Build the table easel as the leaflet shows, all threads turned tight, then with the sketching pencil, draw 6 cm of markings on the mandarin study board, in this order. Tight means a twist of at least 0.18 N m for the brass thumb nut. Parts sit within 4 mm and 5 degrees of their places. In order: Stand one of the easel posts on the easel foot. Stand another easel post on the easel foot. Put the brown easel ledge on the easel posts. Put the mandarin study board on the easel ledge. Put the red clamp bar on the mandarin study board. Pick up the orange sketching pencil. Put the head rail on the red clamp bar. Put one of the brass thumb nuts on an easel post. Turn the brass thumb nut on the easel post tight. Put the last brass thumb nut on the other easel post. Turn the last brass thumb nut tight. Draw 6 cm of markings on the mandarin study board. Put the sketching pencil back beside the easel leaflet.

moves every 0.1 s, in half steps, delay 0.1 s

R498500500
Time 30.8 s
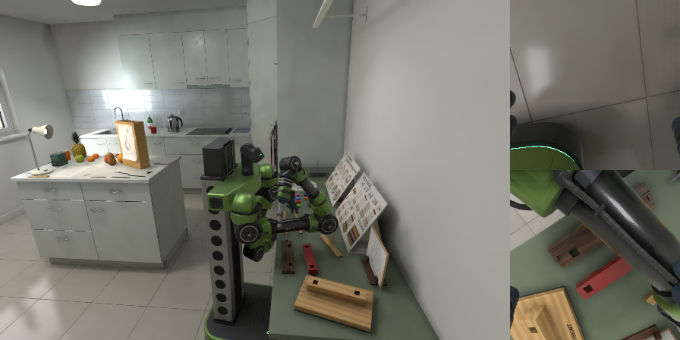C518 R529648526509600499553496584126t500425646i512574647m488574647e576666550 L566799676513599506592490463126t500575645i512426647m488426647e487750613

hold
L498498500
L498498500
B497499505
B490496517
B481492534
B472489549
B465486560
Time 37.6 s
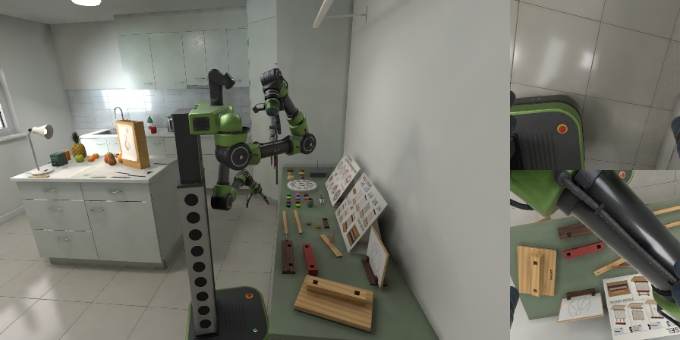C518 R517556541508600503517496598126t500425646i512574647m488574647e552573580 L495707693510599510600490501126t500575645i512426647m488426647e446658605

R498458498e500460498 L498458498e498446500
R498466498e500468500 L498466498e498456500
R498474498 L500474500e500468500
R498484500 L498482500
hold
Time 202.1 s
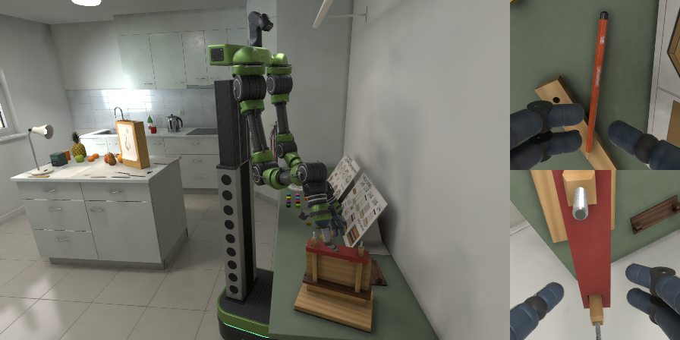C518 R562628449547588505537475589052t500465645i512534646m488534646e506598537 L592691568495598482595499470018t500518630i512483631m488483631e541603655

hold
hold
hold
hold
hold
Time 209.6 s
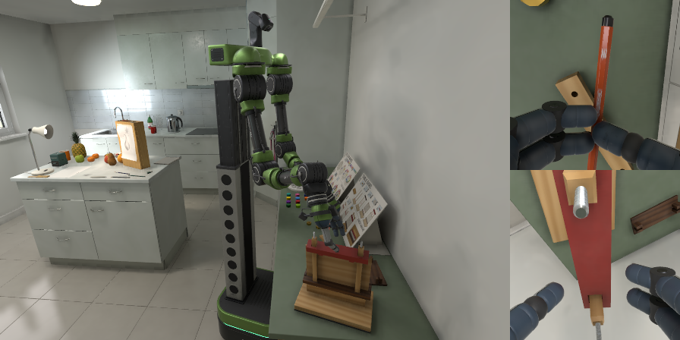C518 R562628449547588505537475589052t500465645i512534646m488534646e506598537 L588688569492598485595503469000t500507627i512493630m488493630e539604657

hold
hold
hold
hold
hold
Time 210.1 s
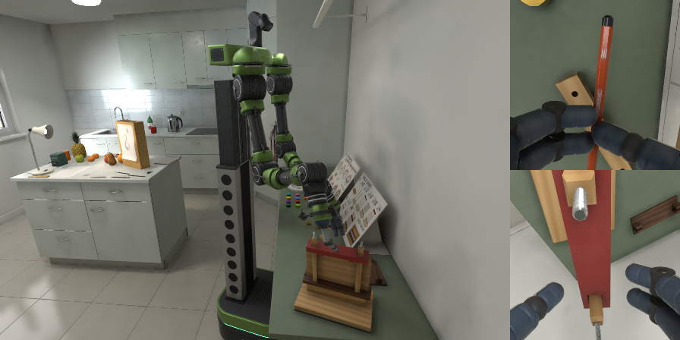C518 R562628449547588505537475589052t500465645i512534646m488534646e506598537 L588687569492598484595503469000t500507627i512493630m488493630e539604657

hold
hold
Lt500488493i500515489m500514489
hold
hold
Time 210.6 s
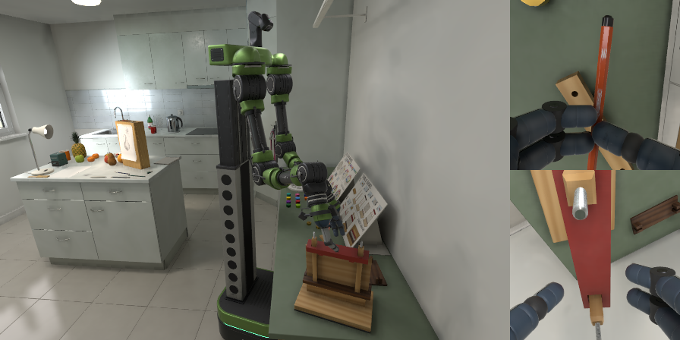C518 R562628449547588505537475589052t500465645i512534646m488534646e506598537 L588687569492598484595502469000t500507627i512493630m488493630e539604657

hold
hold
hold
hold
hold
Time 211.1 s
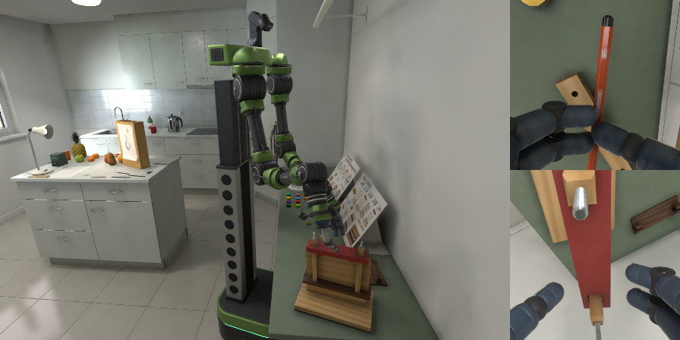C518 R562628449547588505537475589052t500465645i512534646m488534646e506598537 L588687569492598484595503469000t500507627i512493630m488493630e539604657

hold
hold
hold
hold
Lt500489494i500515488m500515488
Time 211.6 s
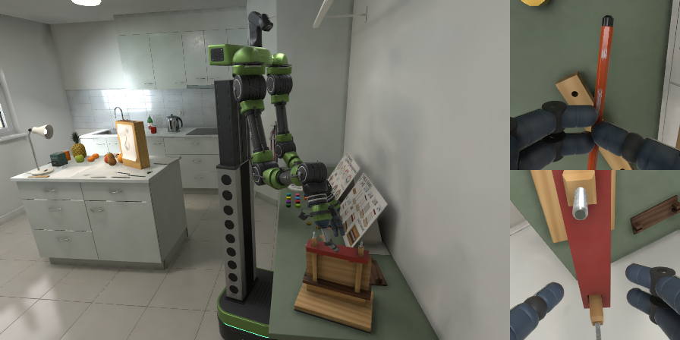C518 R562628449547588505537475589052t500465645i512534646m488534646e506598537 L588687569492598484595503469000t500507627i512493630m488493630e539604657

hold
hold
hold
hold
R501494516498504500500t500505500i500495500m500495500 L503490512498496500500
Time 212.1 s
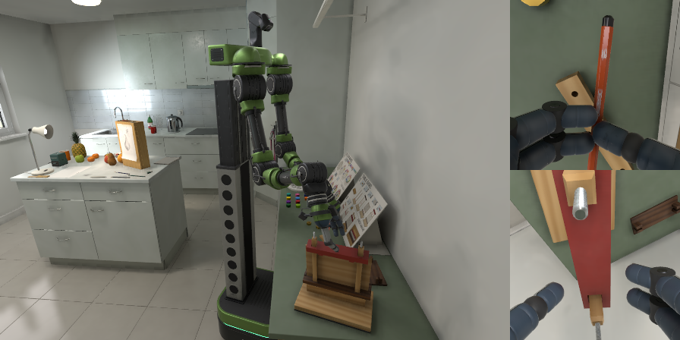C518 R562628449547588505537475589052t500465645i512534646m488534646e506598537 L588687569492598484595503469000t500507627i512493630m488493630e539604657

R506490532494508502500 L509480523496490500500
R513488559492514504500 L518462541492480500500
R519488583488522503500t500507499i500495499m500495499 L525446559488470499500
R526498612488530505500t500500501i500500501m500499500 L536426578482460499500
R531512632488534505500t500508498i500494499m500493499 L541414592480452499500
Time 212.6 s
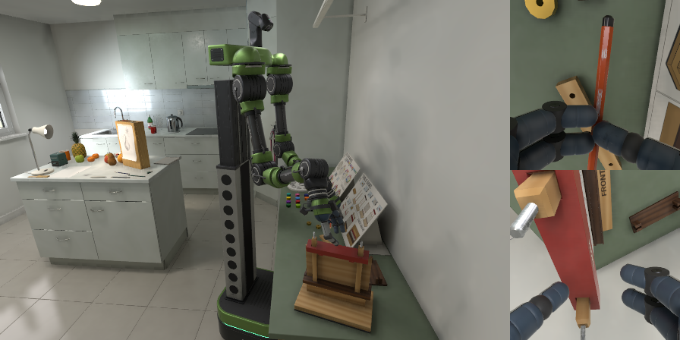C518 R564627456546589498544479587042t500470645i512529646m488529646e505601544 L590682574494598480597501478000t500507627i512493630m488493630e537605663

R530534640492538506500t500498501i500501501m500501501 L546404603478448501500t500489495i500515487
R530556640496536504500 L546400607478446501500
R529574636500536504500 L548398607478446501500
R527586632504532502500 L548398607478444503500
R525590630506530502500 L550398607478444505500
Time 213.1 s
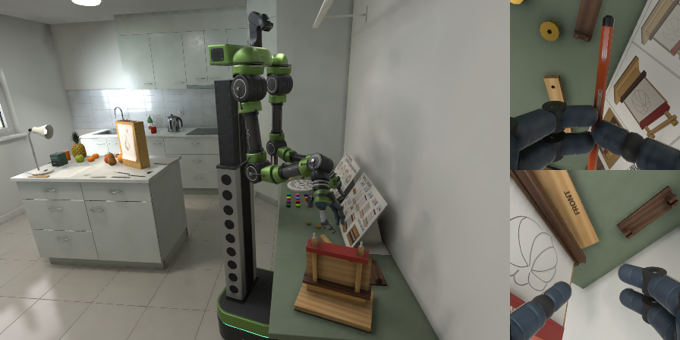C518 R570635484540590482566485574040t500471646i512528647m488528647e498605563 L600663594504593465599501513000t500507627i512493630m488493630e526605679

R525592630510528501500 L550398607478446505500
R523590629514528501500 L548398607478446507500
R523590631518528501500 L548398609476448507500
R523590631520526501500 L548398609475448509500
R523590631522526505500 L548400609473450511500
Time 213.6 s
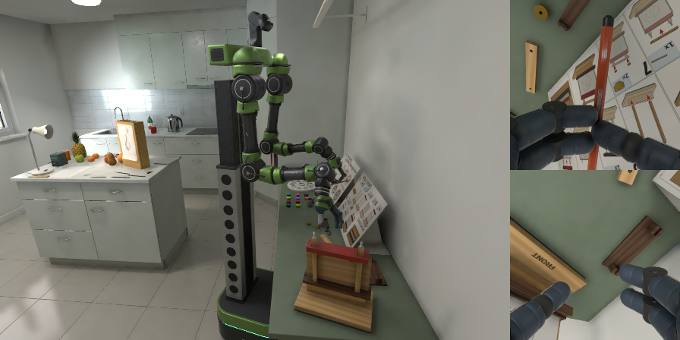C518 R576654510535592480580482557041t500470646i512529647m488529647e492605569 L611642616516587453586511549000t500507627i512493630m488493630e517603683

R521592629522524507500 L548400609473450511500t500490496m500515487
R523592627523524511500 L548400609471452510500
R523594627523524513500 L548402607469452510500
R523590623523524513500 L548404605469454512500
R520580613521522513500 L543414597471460510500
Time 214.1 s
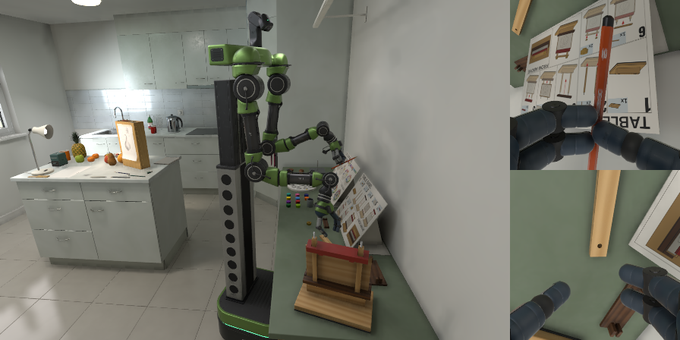C518 R581675540525596488591481537041t500470646i512529647m488529647e500605568 L623619640529577443560532573000t500507627i512493630m488493630e518604674

R517566597519518511500 L536426582475466509500
R512548575518514509500 L525444563482474505500
R509532553514510505500 L516460543488482503500
R504516530 L507476524
hold
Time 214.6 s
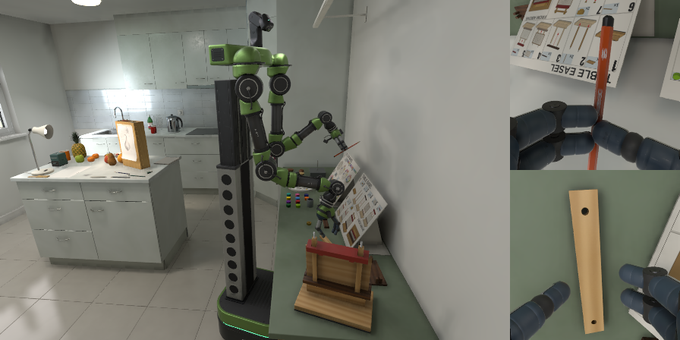C518 R584687556518598496596484525041t500470646i512529647m488529647e508604568 L629607654538569439543545578000t500507627i512493630m488493630e527605672

R500502504502502500500
R498500500
L498498500
Lt500491497i500516486m500516486
hold
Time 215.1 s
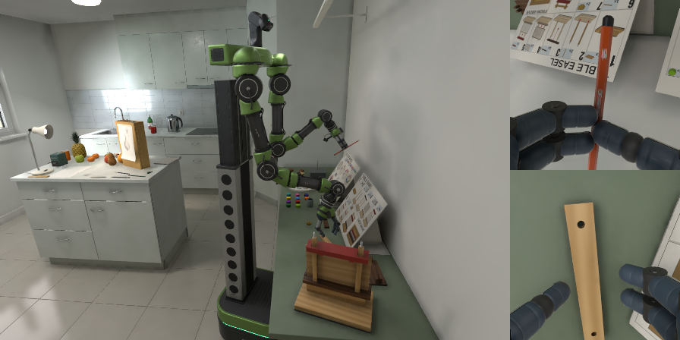C518 R584688558517598497596484523041t500470646i512529647m488529647e509603568 L630606655539569439542546578000t500507627i512493630m488493630e528605672

hold
R496500498 L496498498
hold
hold
hold
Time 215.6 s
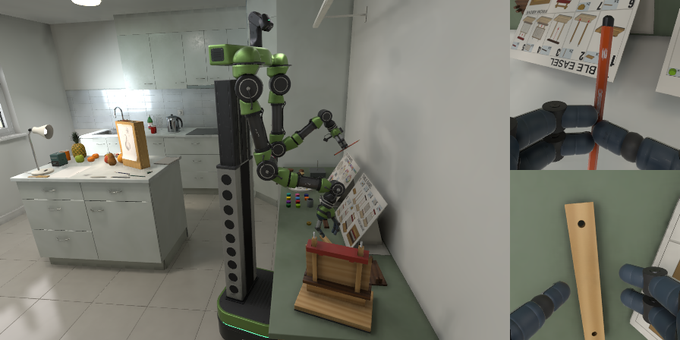C518 R584688558517598497596484523041t500470646i512529647m488529647e509603568 L630605655539569439542546578000t500507627i512493630m488493630e528605672

hold
hold
hold
hold
hold
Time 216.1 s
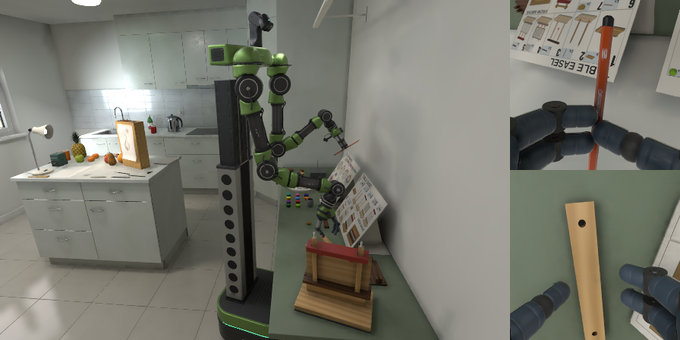C518 R584688558517598497596484523041t500470646i512529647m488529647e509603568 L630605655539569439542546578000t500507627i512493630m488493630e528605672

hold
R500514500501500512500
R500528500503500522500
R502546500504500528500
R502554500505500526500
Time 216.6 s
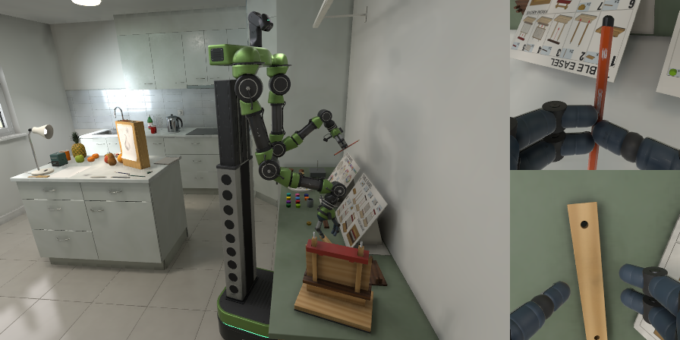C518 R584690558512599498597488523041t500470646i512529647m488529647e513602568 L629605655539569439542546578000t500507627i512493630m488493630e528605672

R500548500503500518500
R498536500 L496498500498500500500
R494520500
hold
hold
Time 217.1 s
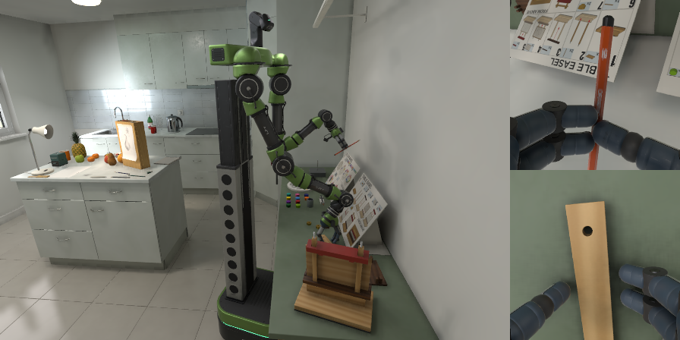C518 R584700558500600500597500523041t500470646i512529647m488529647e528598567 L630605655539569438541547578000t500507627i512493630m488493630e528605672

R498500500
hold
Lt500492498i500516485m500516485
hold
hold
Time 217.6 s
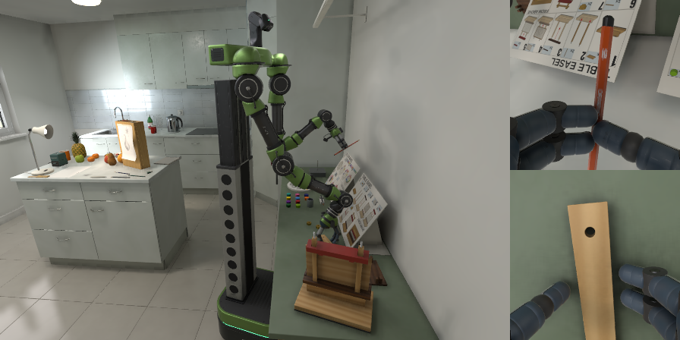C518 R584700558500600500597500523041t500470646i512529647m488529647e528598567 L630605655539569438541547578000t500507628i512493630m488493630e528605672

hold
hold
hold
Rt500503500i500497500m500497500
Rt500505500i500495500m500495500
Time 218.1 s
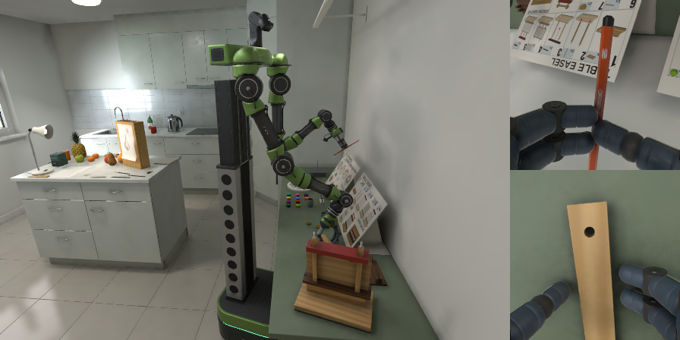C518 R584700558500600500597500523041t500470646i512529647m488529647e528598567 L629605655539569438541547578000t500507628i512493630m488493630e528605672

Rt500505500
Rt500505500i500495500m500495500
Rt500506500i500495500m500495500
Ri500495500m500495500
Rt500506500i500495500m500495500
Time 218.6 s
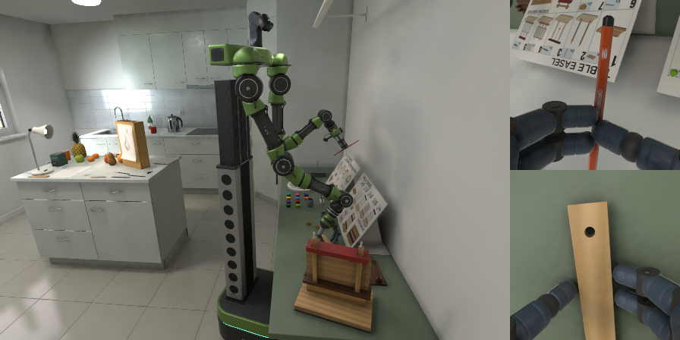C518 R584700558500600500597500523028t500477646i512522647m488522647e528598567 L629605655539569438541547578000t500507628i512493630m488493630e528605672

Rt500501500i500498500m500494500
Rt500506498i500496499m500496499
Rt500512495i500491497m500492497
Rt500518492i500487495m500488495
R498494500t500518493i500486495m500487495
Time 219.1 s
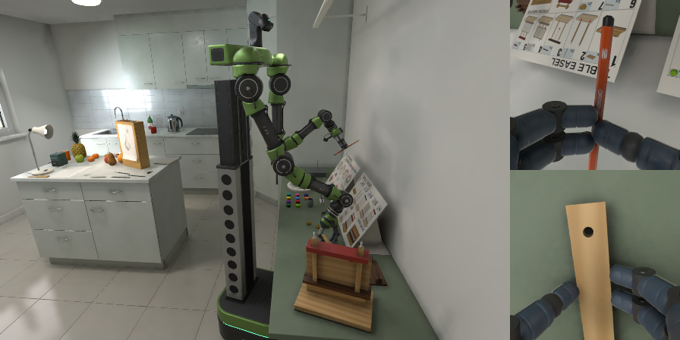C518 R584700558500600500597500523024t500479645i512520647m488520647e528598567 L630605655539569438541547578000t500507628i512493630m488493630e528605672

R498482500m500486495
R498460500500500492500t500516494
R496436500499500484500
R494426500497500478500
R494428500497500476500
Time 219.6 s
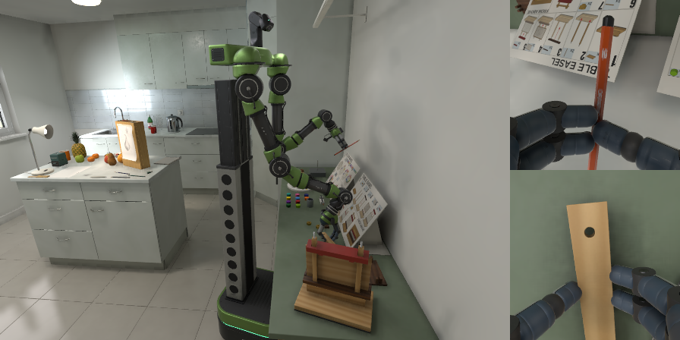C518 R584693558505600500597495523022t500480644i512520647m488520647e517601568 L630605655538569438541547578000t500507628i512493630m488493630e528605672

R494448500497500482500
R496472500 Li500517484m500517484
hold
hold
hold
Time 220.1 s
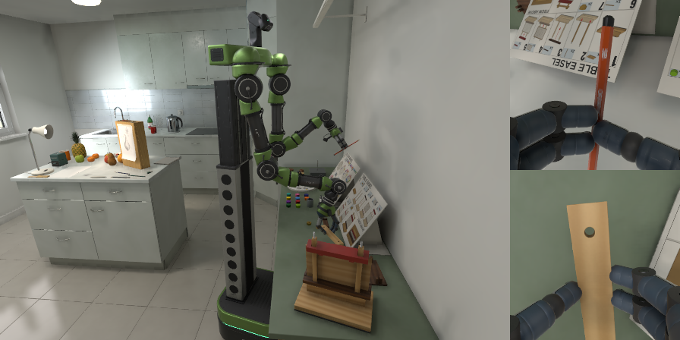C518 R584685558515599498596486523022t500480644i512520647m488520647e510603568 L629605655539569438541547578000t500507628i512493630m488493630e528605672

hold
hold
hold
hold
hold
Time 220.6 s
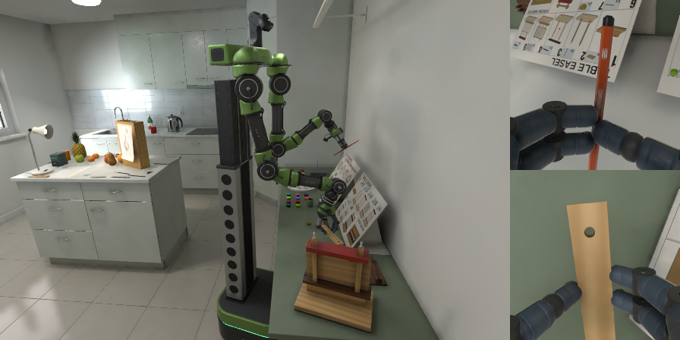C518 R584685558515599498596486523022t500481644i512520647m488520647e510603568 L629605655539569438541547578000t500507628i512493630m488493630e528605672

hold
hold
hold
hold
hold
